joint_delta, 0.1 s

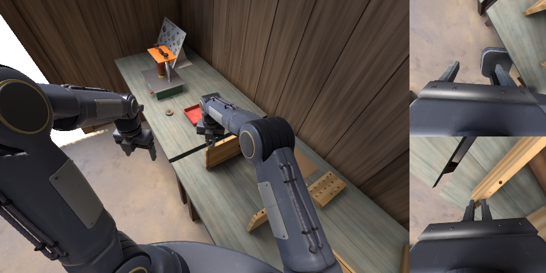R joints -34 76 -11 48 -8 67 34, 571 100 180, 1 -1 -100, 0 -100 1, 14. L joints -20 16 -38 110 -13 52 -8, 389 320 281, 0 1 -100, 0 -100 -1, 86. Torso joints 590. Base. Head 12 49. Camera 44 16 841, 64 13 -76, 21 -98 0

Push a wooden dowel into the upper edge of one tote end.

R505504504511504484498499 L499499500497500505500500 T498 B500500500
